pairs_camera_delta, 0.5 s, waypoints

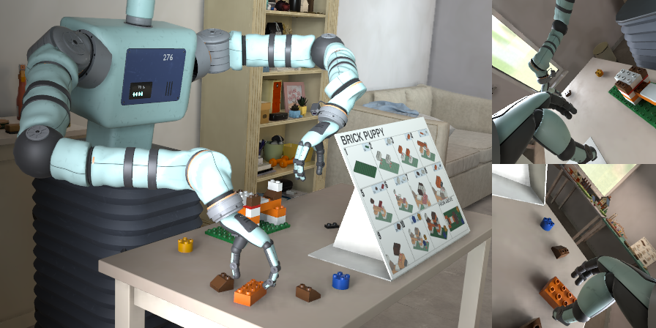R 11 196 1096, -5 98 21, 89 14 -44, 52, tips 13 8 105, 18 76 106, 3 70 105. L 138 19 1364, -5 97 22, 66 -13 74, 58, tips 13 -4 104, 18 -75 105, 4 -75 105. Base. Camera 467, 5 -98 -22

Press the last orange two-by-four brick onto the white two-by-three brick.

R: position x=-1 y=+21 z=+5 rotation rx=+0.1 ry=+0.0 rz=+0.0 grip=-38 thumb thumb_x=+0 thumb_y=+15 thumb_z=-1 index index_x=+0 index_y=-18 index_z=+0 middle middle_x=+0 middle_y=-14 middle_z=+0 | L: thumb thumb_x=+0 thumb_y=+0 thumb_z=+0 index index_x=+0 index_y=-1 index_z=+0 middle middle_x=+0 middle_y=-1 middle_z=+0 | base forward=+0 left=+0 turn_left=+0.0
